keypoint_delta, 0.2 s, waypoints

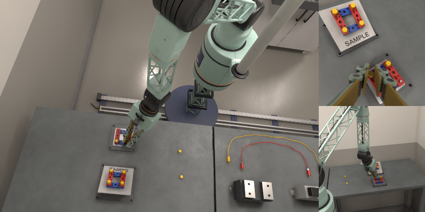R -25 1157 338, -35 86 -36, -72 0 70, 15. Base. Camera 1226, 11 90 42, 99 -12 0

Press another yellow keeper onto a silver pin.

R500503500510500490490500510
